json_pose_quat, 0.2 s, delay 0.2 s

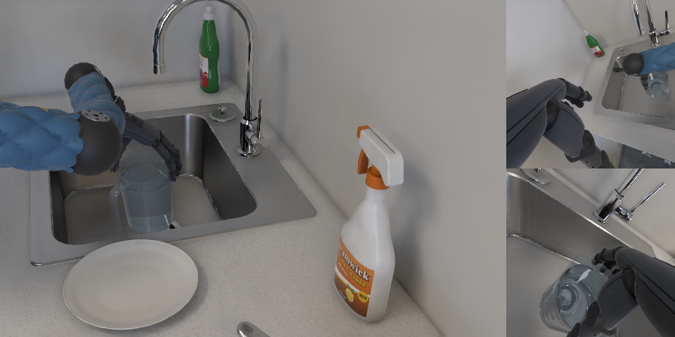R 585 -297 169, -2 5 -100, 50 -86 -5, 96, tips 17 -12 121, 30 115 118, 6 115 121, -18 110 120. L 360 -67 481, 0 0 -100, -100 0 0, 96, tips 17 13 122, 29 -106 123, 6 -107 125, -18 -107 121. Camera -241 -935 772, 78 36 -51, 44 -90 3
{"right": {"position": [0.585, -0.297, 0.169], "rotation": [0.025, -0.965, -0.261, 0.006], "gripper": 0.096, "thumb": [0.017, -0.012, 0.121], "index": [0.030, 0.115, 0.118], "middle": [0.006, 0.115, 0.121], "ring": [-0.018, 0.110, 0.120]}, "left": {"position": [0.360, -0.067, 0.481], "rotation": [0.001, 0.707, -0.707, -0.002], "gripper": 0.096, "thumb": [0.017, 0.013, 0.122], "index": [0.029, -0.106, 0.123], "middle": [0.006, -0.107, 0.125], "ring": [-0.018, -0.107, 0.121]}}

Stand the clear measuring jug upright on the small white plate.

{"right": {"position": [0.510, -0.305, 0.193], "rotation": [0.024, -0.932, -0.362, 0.011], "gripper": 0.095, "thumb": [0.018, 0.026, 0.123], "index": [0.029, 0.093, 0.124], "middle": [0.006, 0.098, 0.124], "ring": [-0.018, 0.106, 0.121]}, "left": {"position": [0.360, -0.066, 0.481], "rotation": [0.000, 0.708, -0.707, -0.002]}}
